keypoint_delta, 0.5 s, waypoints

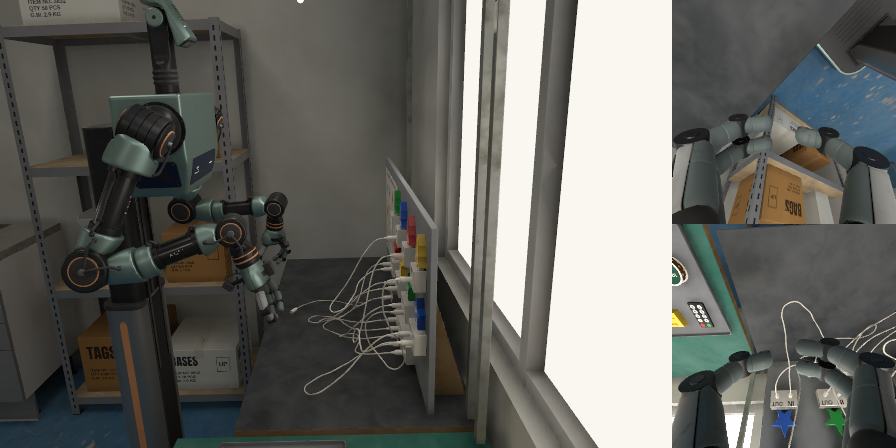R -158 520 1059, 37 93 -1, 0 0 100, 22, tips 0 -20 129, 12 19 131, -12 19 131. L -251 600 1646, -16 96 21, -79 0 -62, 22, tips 0 20 129, 12 -19 130, -12 -19 130. Base. Camera 740, -1 27 96, 100 3 0

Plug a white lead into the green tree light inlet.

R500500499500500497500500506t500500500i500500500m500500500 L534527484502500452450500474i500500500m500500500 B500500500
